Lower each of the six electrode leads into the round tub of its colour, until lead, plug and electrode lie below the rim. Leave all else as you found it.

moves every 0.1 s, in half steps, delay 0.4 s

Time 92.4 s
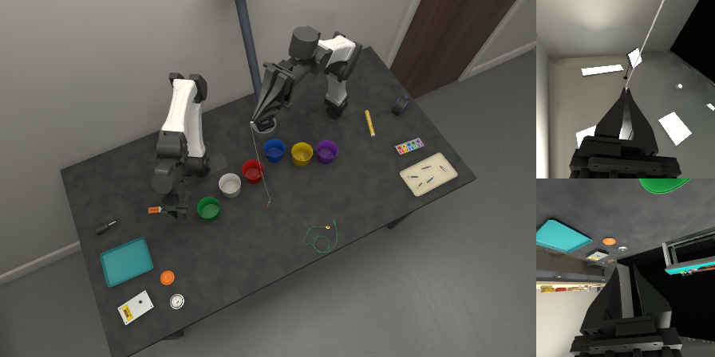C566 R425766332501569428600502503025 L486660362446466423581503442003

L443488539492518505500
L442494541493518506500
L445496539493518508500
L452498533493516506500
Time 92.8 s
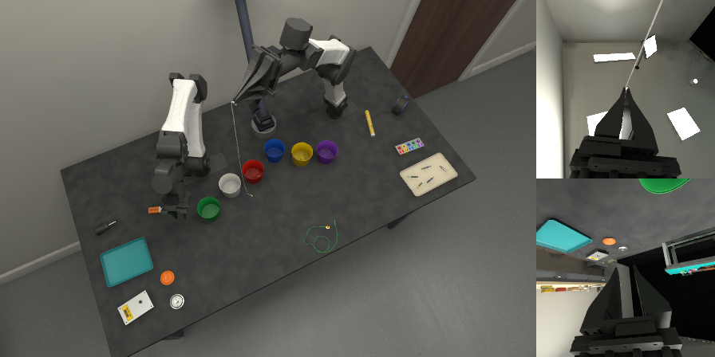C566 R425766332501569428600502503025 L477651368442454433575502434003

L468498522
L487498512497506503500
L496498505
hold
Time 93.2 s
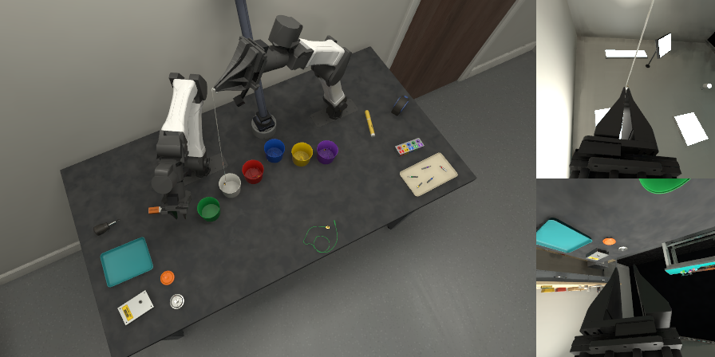C566 R425766332501569428600502503025 L467650375437449441567502426003

hold
hold
hold
hold
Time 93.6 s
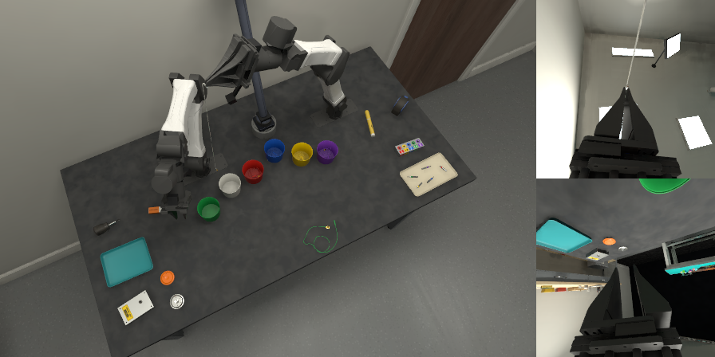C566 R425766332501569428600502503025 L463650378435447446564501423003

hold
hold
hold
L499498502500500500500
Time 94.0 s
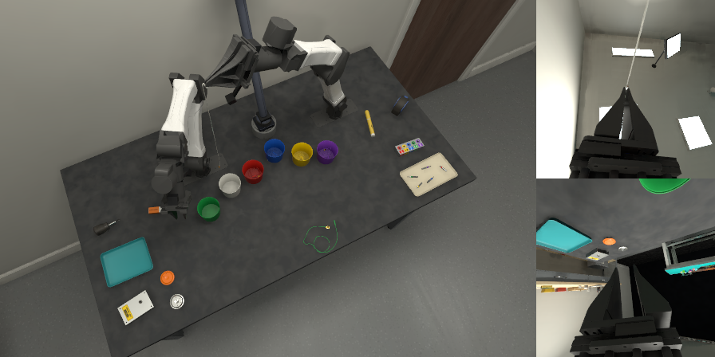C566 R425766332501569428600502503025 L463650378435447446564501423003

L497504501503500499500
L496516499503500497500
L497536497507500492500
L496554499511500487500
